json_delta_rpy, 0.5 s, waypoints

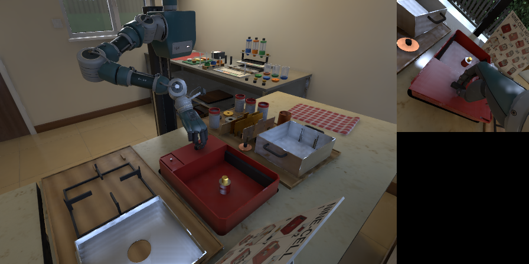R 530 -270 832, 1 1 -100, 99 -13 1, 9, tips 15 34 125, 24 57 126, 7 58 125, -10 43 56, -22 42 51. Base. Camera 1026 -724 1277, -64 58 -50, 68 73 -2

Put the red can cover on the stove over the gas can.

{"arm": {"position": {"x": -2.1, "y": 0.3, "z": -2.6}, "rotation": {"roll": 0.0, "pitch": 0.1, "yaw": 0.1}, "grip": 0.00, "thumb": {"thumb_x": 2.6, "thumb_y": 17.3, "thumb_z": -5.8}, "index": {"index_x": -1.9, "index_y": -8.0, "index_z": -2.8}, "middle": {"middle_x": -0.6, "middle_y": -5.6, "middle_z": -2.1}, "ring": {"ring_x": -0.1, "ring_y": 0.3, "ring_z": -0.1}, "little": {"little_x": 0.6, "little_y": -0.8, "little_z": 0.5}}}
